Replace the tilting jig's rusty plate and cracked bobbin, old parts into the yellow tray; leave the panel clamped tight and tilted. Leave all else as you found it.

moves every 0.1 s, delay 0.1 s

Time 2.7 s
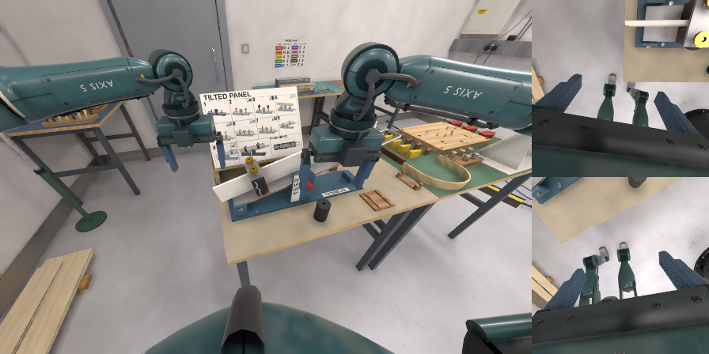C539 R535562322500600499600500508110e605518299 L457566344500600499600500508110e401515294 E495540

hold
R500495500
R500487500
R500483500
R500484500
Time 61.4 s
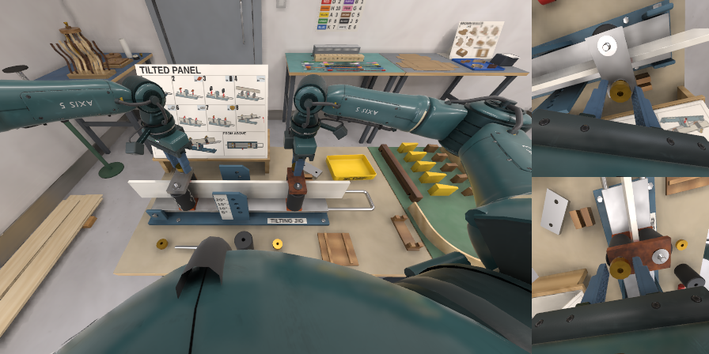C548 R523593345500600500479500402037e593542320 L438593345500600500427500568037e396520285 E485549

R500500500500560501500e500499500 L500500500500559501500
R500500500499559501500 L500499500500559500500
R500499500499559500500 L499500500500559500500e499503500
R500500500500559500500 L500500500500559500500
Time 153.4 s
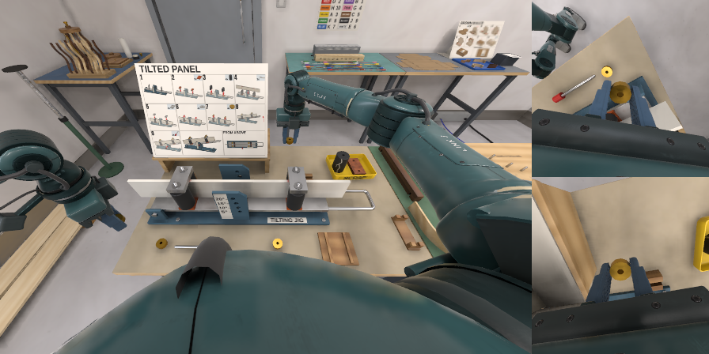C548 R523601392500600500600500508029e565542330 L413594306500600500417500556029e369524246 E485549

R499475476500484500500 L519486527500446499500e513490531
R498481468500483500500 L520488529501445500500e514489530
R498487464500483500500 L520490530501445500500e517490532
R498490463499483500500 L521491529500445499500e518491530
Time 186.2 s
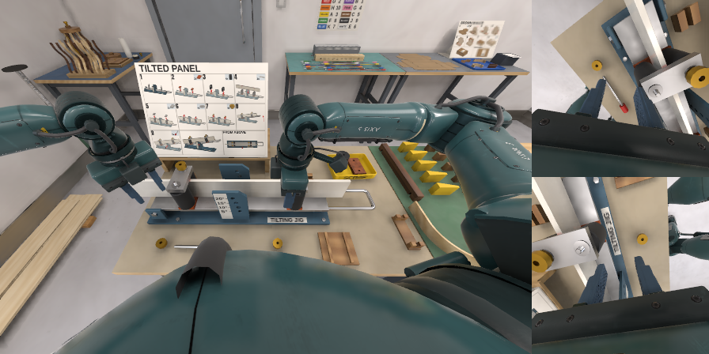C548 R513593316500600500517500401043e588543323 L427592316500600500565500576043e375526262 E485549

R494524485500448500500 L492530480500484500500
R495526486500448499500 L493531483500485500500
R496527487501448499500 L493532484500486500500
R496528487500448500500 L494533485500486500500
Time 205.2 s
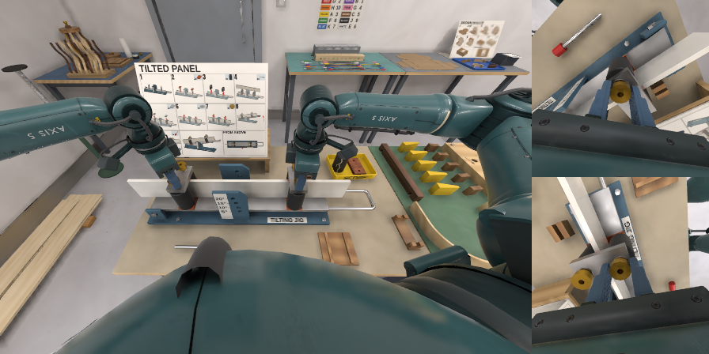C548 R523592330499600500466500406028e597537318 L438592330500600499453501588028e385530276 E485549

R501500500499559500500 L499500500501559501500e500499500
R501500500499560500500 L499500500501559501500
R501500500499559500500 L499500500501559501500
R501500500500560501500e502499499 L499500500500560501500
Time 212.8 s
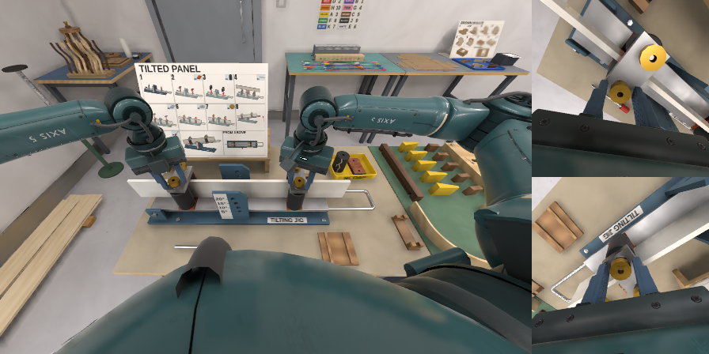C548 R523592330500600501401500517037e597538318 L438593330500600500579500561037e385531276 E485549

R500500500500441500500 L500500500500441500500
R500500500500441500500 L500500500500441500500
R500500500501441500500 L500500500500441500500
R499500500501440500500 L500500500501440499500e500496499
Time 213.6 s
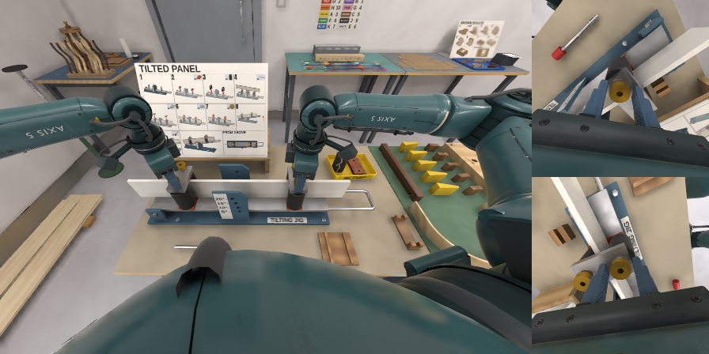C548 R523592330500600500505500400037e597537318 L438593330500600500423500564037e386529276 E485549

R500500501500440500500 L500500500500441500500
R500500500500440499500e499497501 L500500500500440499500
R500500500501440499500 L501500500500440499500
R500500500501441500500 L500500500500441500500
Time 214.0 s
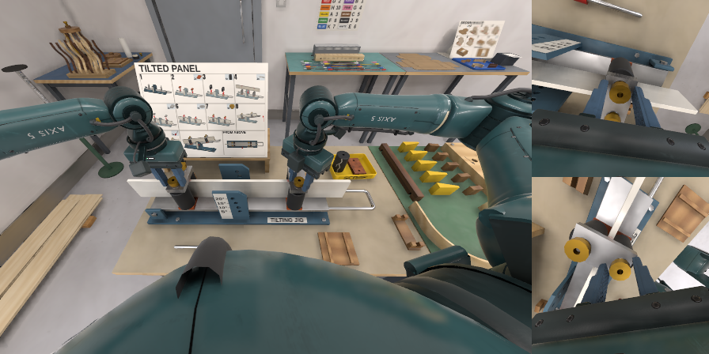C548 R523592330500600500581500442037e597537318 L438592330500600499402500480037e386529276 E485549

R500500499500441500500 L500500500500441500500
R500500500500441499500 L500500500500441500500
R500500500500441499500e499496501 L500500500500441500500
R500500500500441500500 L500500500500441500500e500497500
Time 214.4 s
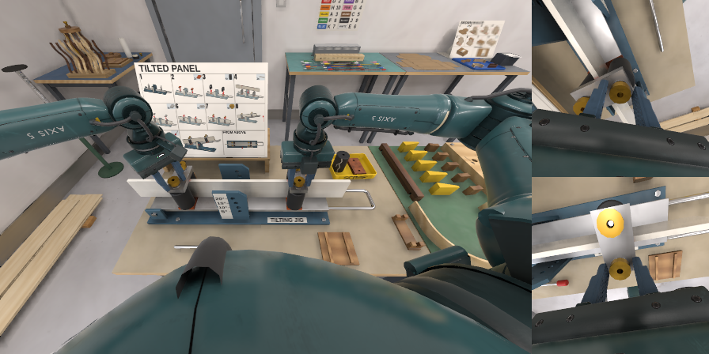C548 R523592330500600500596500527037e597536318 L438592330500600499455499411037e386529276 E485549

R500500500500441500500 L500499500501441500500
R500500500501444500481 L500500500501444500481
R500500500501465500500 L500501500500465499500
R500500500500488499500 L500500500500488499500
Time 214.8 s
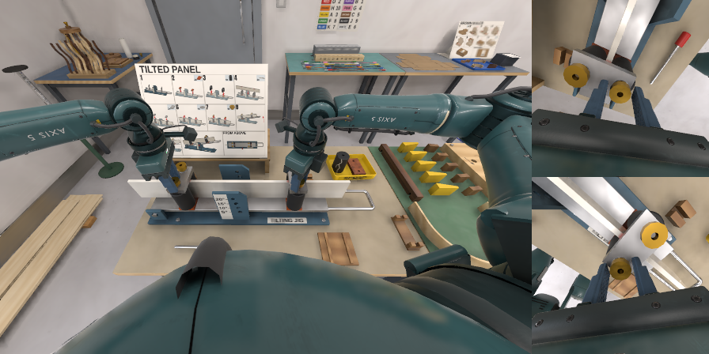C548 R523592330500600500553500585029e597536318 L438593330500600500527500404029e385529276 E485549

R500500500
R500500500500504500500 L500500500500504500500
R500500500500525500500 L500500500500525500500e501496500
R500500500500547500500 L500500500500547500500
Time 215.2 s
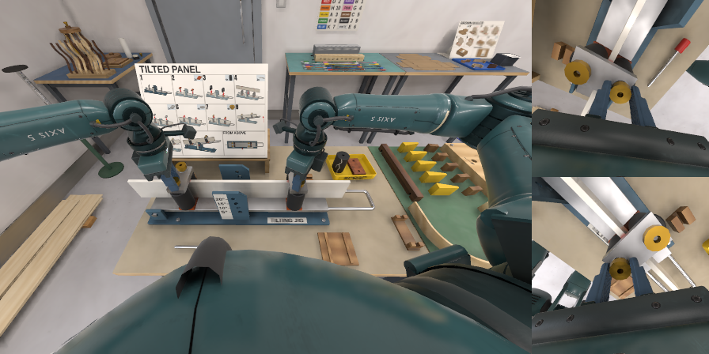C548 R523592330500600500564500577029e597536318 L438592330501600500514500401028e386528276 E485549

R500500500500558501500e502499499 L500500500500558501500
R500500500500559501500 L500500500500559501500
R500500500500559501500 L500500500500559501500
R500500500499559501500 L500500500500559501500
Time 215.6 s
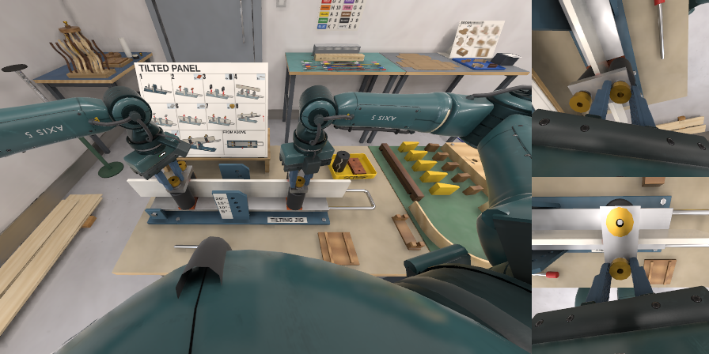C548 R523592330500600500600500500029e597536318 L438592330501600500432500426028e386529276 E485549

R500500500500559501500 L500500500500559501500
R500500500500559501500e502500499 L500500500500559501500
R500500500500559501500 L500500500500559501500
R500500500500560501500 L500500500500560501500
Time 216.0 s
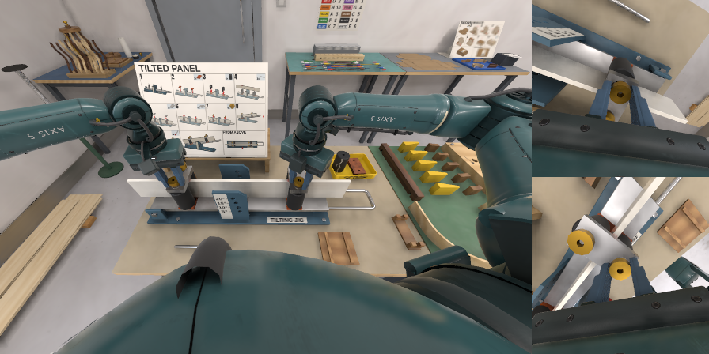C548 R523592330500600500563499422029e597537318 L438593330501600499400501506028e386530276 E485549

R501500500500560501500e501500499 L500500500500560501500
R501500500500560501500 L500500500501559501500
R501500500500559501500 L500500500501559501500e500499500
R501500500500560500500 L499500500501560502500
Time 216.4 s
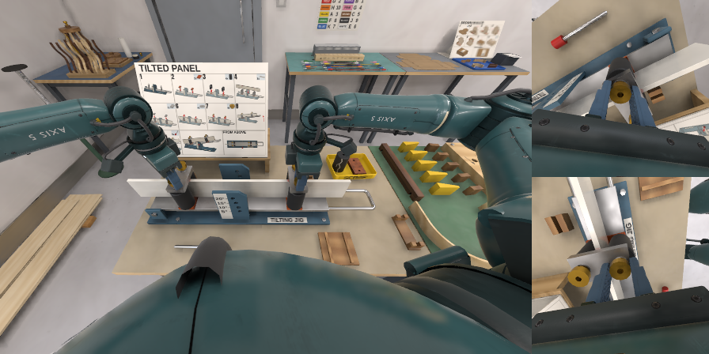C548 R523592330500600500478500402029e597537318 L438593330501600499443501582028e386531276 E485549

R501500500500560500500 L499500500501560501500
R501500500500555500500 L500500500501555501500
R501500499500534500500 L500500500501534501500
R501500499500512500500 L500500500501512501500
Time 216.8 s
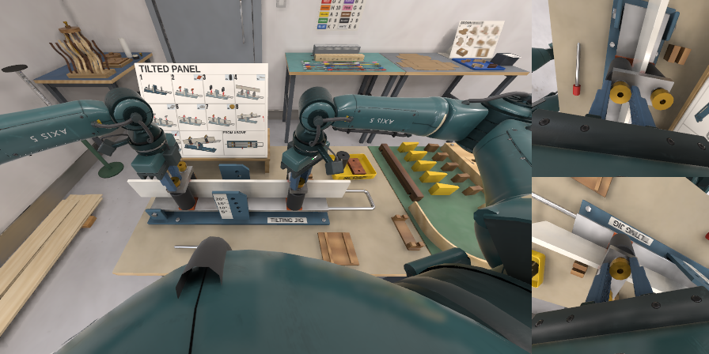C548 R523592330500600501418501443029e597539318 L438593330500600500513500599028e386531276 E485549

hold
hold
R501500499500507500500e500497500 L500500500500508500500
R501500499500515500500 L500500500500515500500
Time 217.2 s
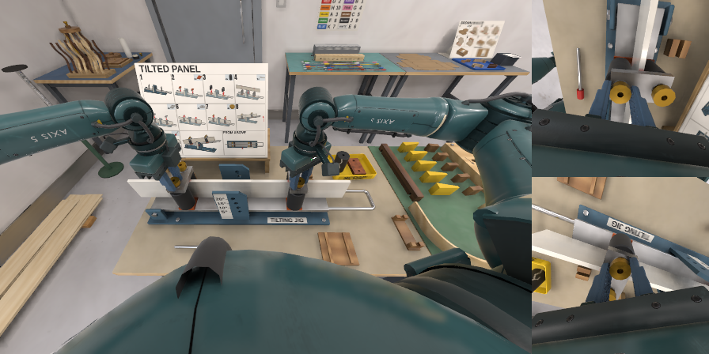C548 R523592330500600501414501448029e597538318 L438593330500600500519500598028e386531276 E485549

R501500499499518500500 L500500500501518500500e499498499
R501500499499518500500 L500500500501518500500
R500500499500518501500 L500500500500518501500
R500500499500517501500 L500500500500518501500
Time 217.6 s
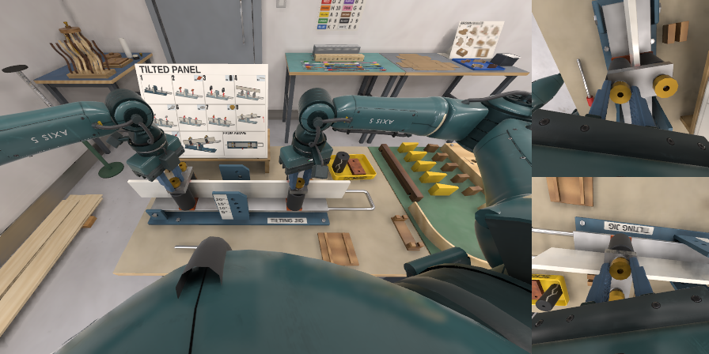C548 R523593330500600501404501473029e597538318 L438594330500600500545500589028e386531276 E485549

R500500499499518501500 L500500500501519500500
R500500499499518501500 L500500500500519500500
R500500499500518500500 L500500500500519500500
R500500499500517500500 L500499500500518500500
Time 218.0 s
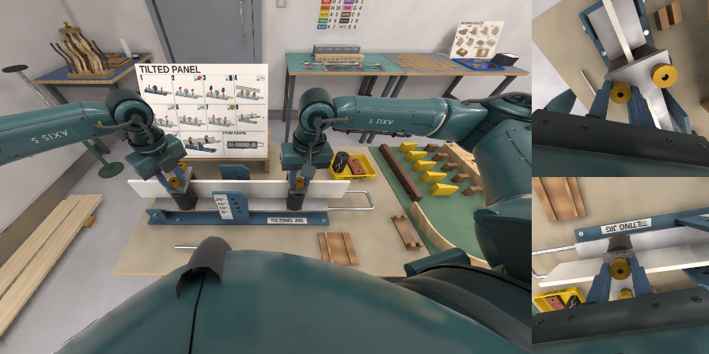C548 R523593330501600501400501500029e597539318 L438593330500600500567500574028e385532276 E485549

R500500499500513501500 L500499500500514500500
R500500499500509501500 L500500500500510500500
R500500500500497500500 L500500499500498500500
hold
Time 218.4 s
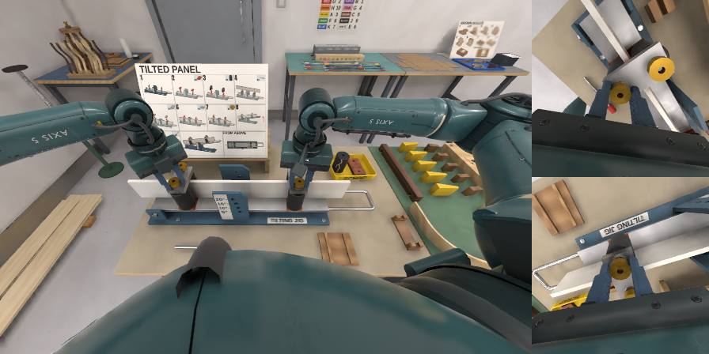C548 R523593330501600500400501510029e597539318 L438593330500600500574500567029e385532276 E485549

L500500499500497500500
hold
hold
R500500500500508500500
R500500500500515500500
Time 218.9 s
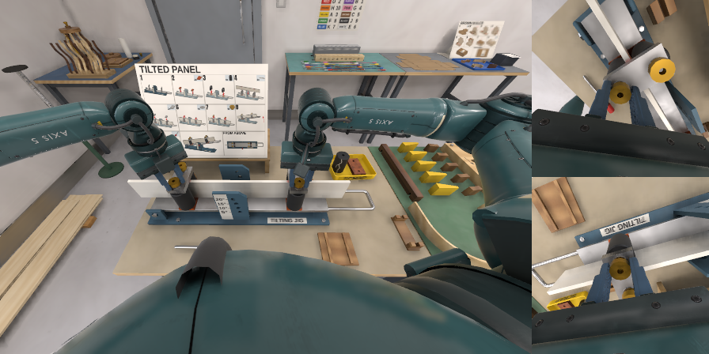C548 R523593330501600500400501509028e597539318 L438593330500600500573500568028e385532276 E485549

R500500500500519500500
R500500500500519500500
R500500500500493500500 L500500500500500500500
hold
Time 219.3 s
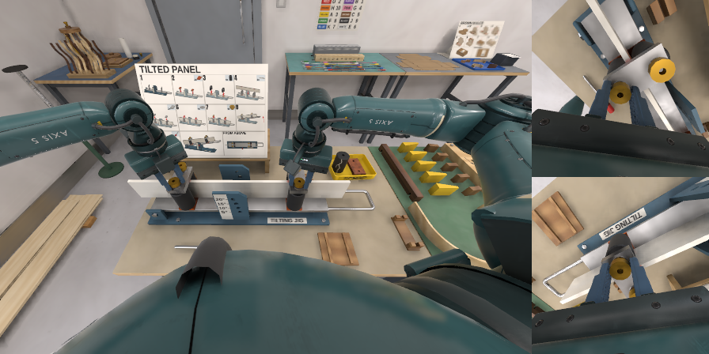C548 R523593330501600500404501529029e597539318 L438593330500600500573500568028e385532276 E485549

hold
hold
hold
R500500500500503500500 L500500500500504500500
R500500500500507500500 L500500500500508500500
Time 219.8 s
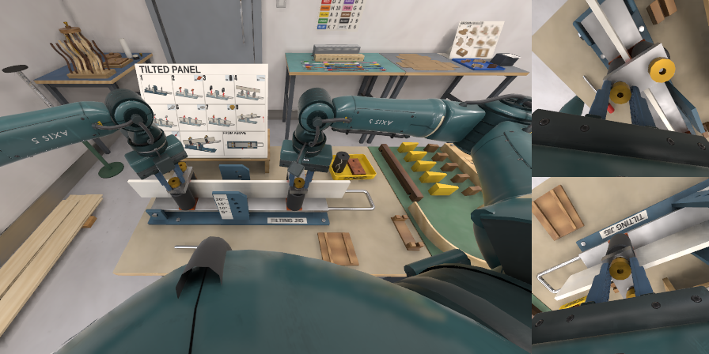C548 R523593330501600500402501520029e597539318 L438593330500600500574500567028e385532276 E485549

R500500500500510500500 L500500500500511500500
R500500500500510500500 L500500500500512500500
R500500500500508500500 L500500499500510500500
R500500500500506500500 L500500499500507500500
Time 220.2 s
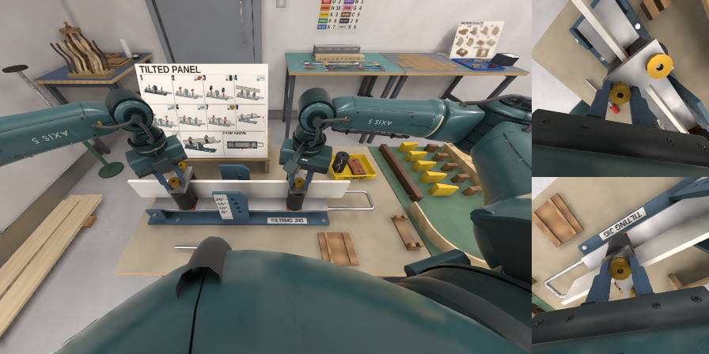C548 R523593330501600500405501532029e596540318 L438593330500600500582500557029e385532276 E485549

R500500500500505500500 L500500500500505500500
R500500500500505500500 L500500500500504500500
R500500500500504500500 L500500500500505500500
R500500500500504500500 L500500500500505500500
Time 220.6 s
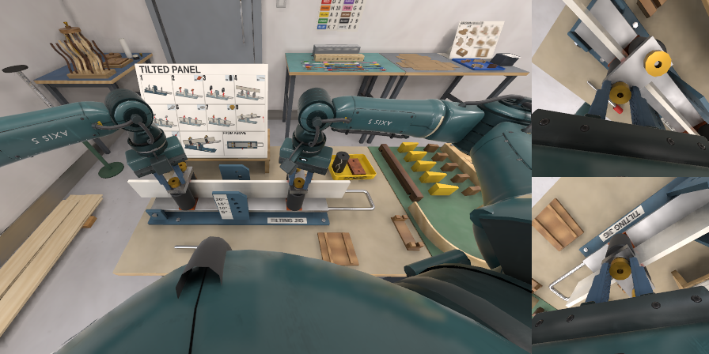C548 R523593330501600500407501537029e596540318 L438593330500600500585500553029e385532276 E485549

R500500500500507500500 L500500500500507500500
R500500500500509500500 L500500500500509500500
R500500500500506500500 L500500499500507500500
hold
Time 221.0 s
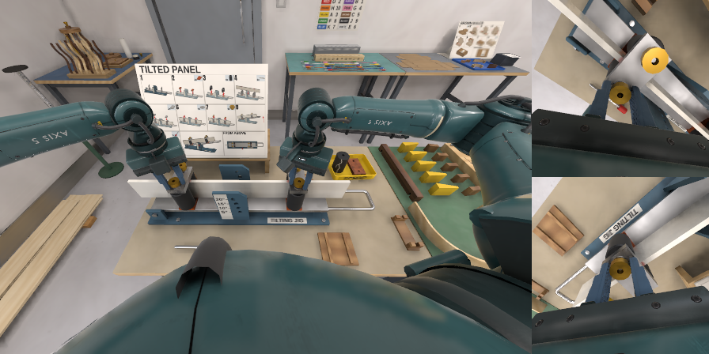C548 R523593330501600500411501545029e596540318 L438593330500600500590500545029e385532276 E485549

R500500500500501500500
L500500500500501500500
R500500500500501500512 L500500500500501500511
hold
hold
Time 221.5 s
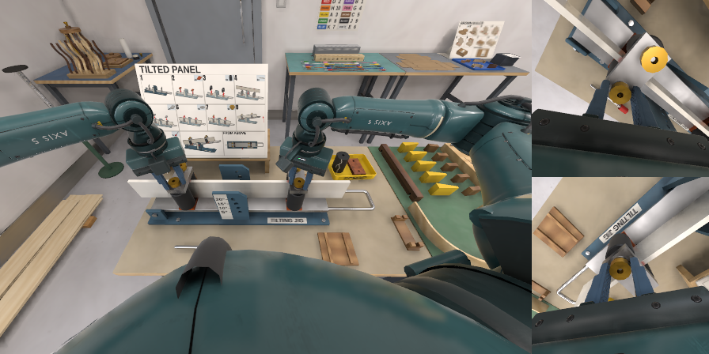C548 R523593330501600500411501546039e596540318 L438593330500600500590500544040e385532276 E485549

hold
R500498500 L500499500
R500488499 L500492500
R501479500500498500500 L500485500
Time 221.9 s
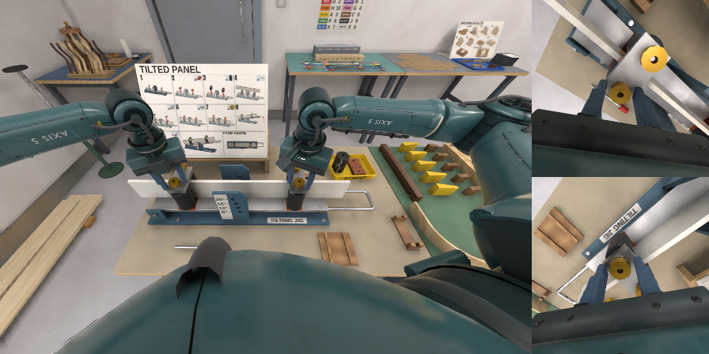C548 R523591330501600500411501546041e596539318 L438592330500600500590500544040e385532276 E485549

R508480501500488500500 L501481498500499500500
R517487502500477500500 L503482497500498500500
R527497503500464500500 L507488493500495500500
R534505504500454500500e530497476 L512494488499491500500
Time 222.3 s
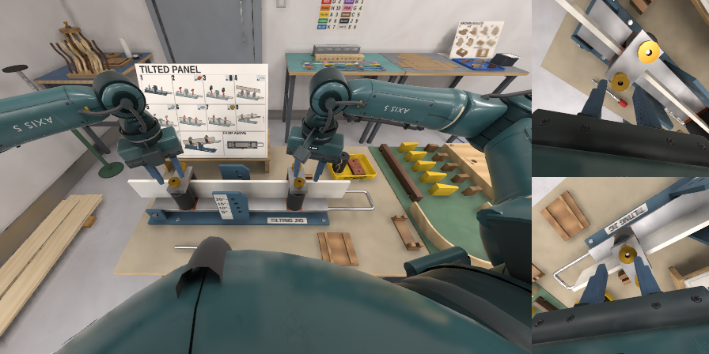C548 R530585331501600500401501515041e602537314 L439585328500600500588500547040e385529276 E485549

R538508504500449500500 L516500484499487500500
R538508504500447499503 L520506481500484499500
R538509504501447499500 L521513479500482499500
R538509505501447499500 L521518479499480499500e503504504
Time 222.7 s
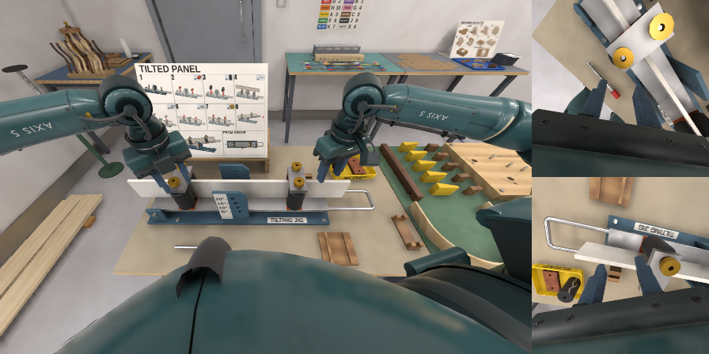C548 R546588332500600501419500441044e615536301 L447587320501600500575500566040e386529276 E485549

R538509505500447499500 L520523480499480499500
R537510504500447499500 L518526482499480499500
R535513504500447499500 L516529484499480499500
R534514504500447499500 L515529486500481499500
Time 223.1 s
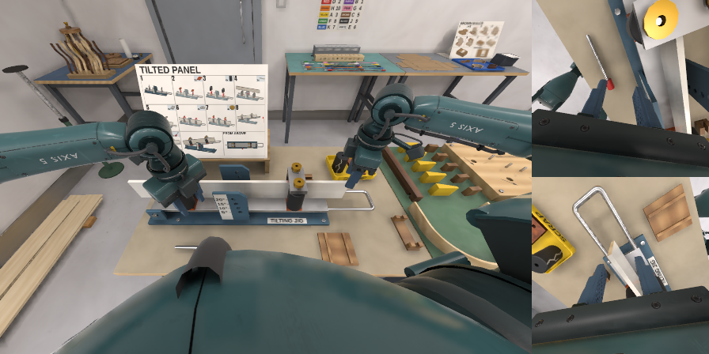C548 R562594334500600500486500401044e623536289 L455599312502600499552500586040e388534279 E485549

R533517504500447499500 L515530486500481499500
R530520504500447500500 L515530486500481498500
R528524504500448499500 L514530486500481498500
R526526503501448499500 L513530487500481499500
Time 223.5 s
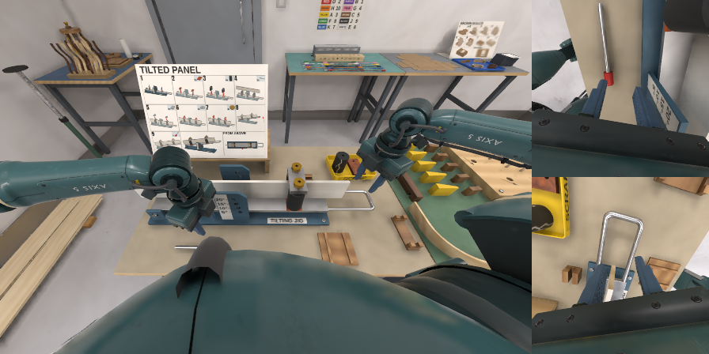C548 R576603336500600500561500421044e626536281 L462612306504600499525500597040e390543281 E485549

R524528503500447499500 L511529489500482499500
R522530503500449499500 L510526491500485499500e505515502
R519527502500455500500 L507520494500490499500
R515521501500465500500 L503514497500495500500
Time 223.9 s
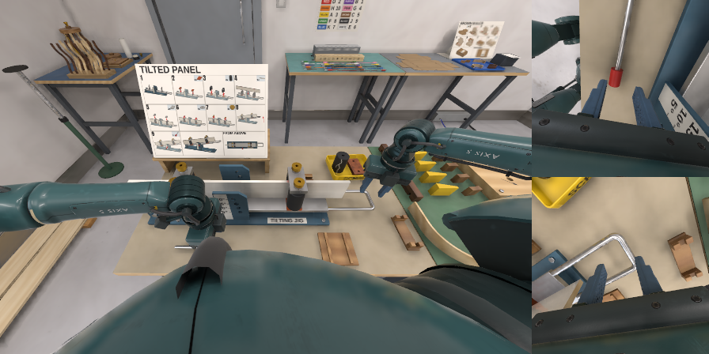C548 R586615337500600500599500483044e627536279 L466623302505600500503500600040e393550281 E485549

R508511501501480499500 L501508499500498500500
hold
R500500500500499500500
hold
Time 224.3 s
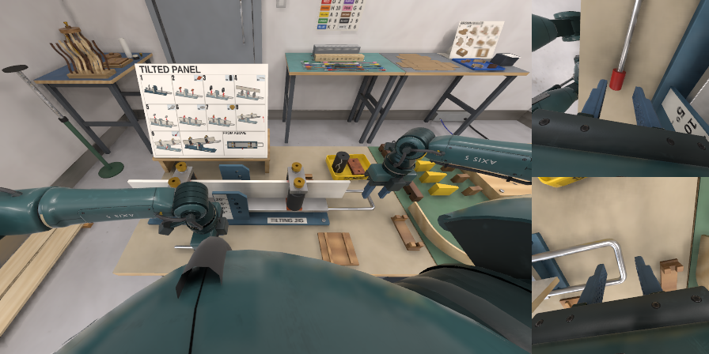C548 R588618337500600500600500501044e627536279 L467625301505600500501500600040e394551282 E485549

hold
R500508499 L500509497500501500500
R500516499 L500519494500503500500
R499519500 L500521496
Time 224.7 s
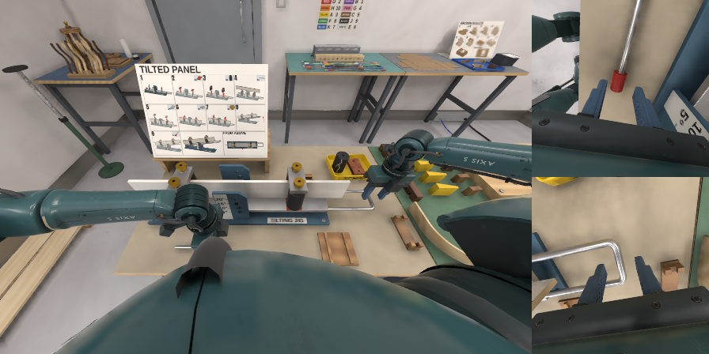C548 R588621337500600500600500501044e627537280 L467629300505600500503500600040e394553281 E485549

R499516500 L500518499
R500509500 L500511500
hold
R500500500
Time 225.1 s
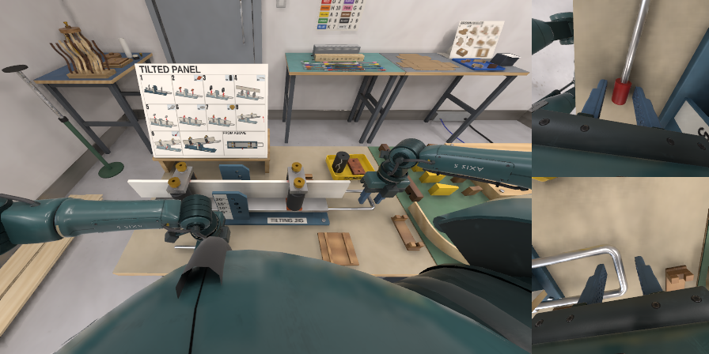C548 R588625337500600500600500501044e626538281 L467634300505600500504500600040e395556281 E485549

R500500500500500500460 L500500500500500500469
R500500500500500500460
R500500500500500500462
hold
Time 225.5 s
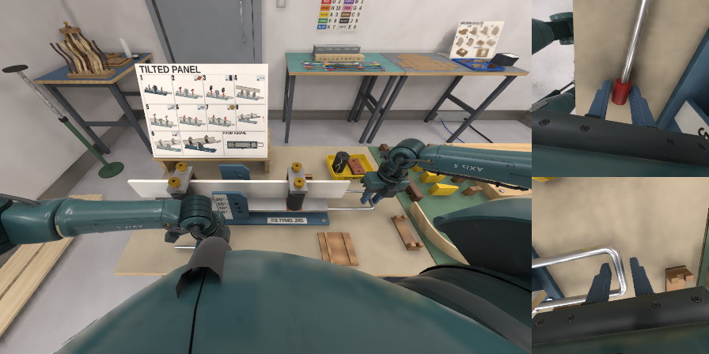C548 R588625337500600500600500501020e626538281 L467634300505600500504500600022e395556281 E485549

hold
hold
hold
hold
R500489500 L500491500
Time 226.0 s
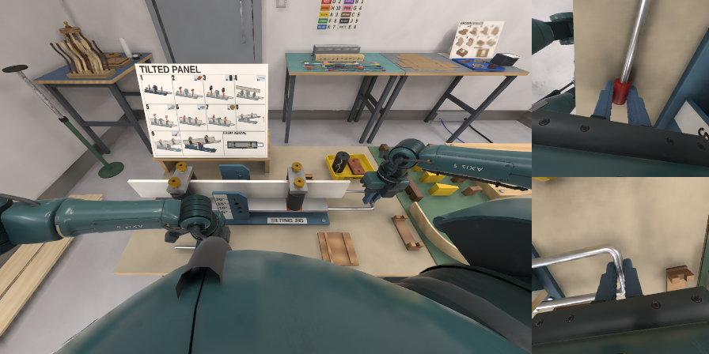C548 R588625337500600500600500501012e626538281 L467634300505600500504500600021e395556281 E485549

R500478500 L500481500
R499467500 L499471500500500502500
R498462500 L499466500500502504500
R498457499 L503465500500512504500
